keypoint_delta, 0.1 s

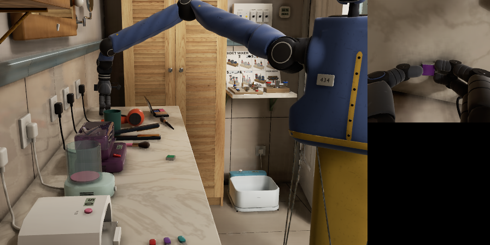R -412 429 1980, -7 100 -1, 27 1 -96, 21, tips 0 -23 158, 15 21 160, -15 20 159. Base. Camera 441, 0 23 97, 100 0 0

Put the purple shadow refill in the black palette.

R521466511505501484496500512t500504499i500496499m500497499 B500500500
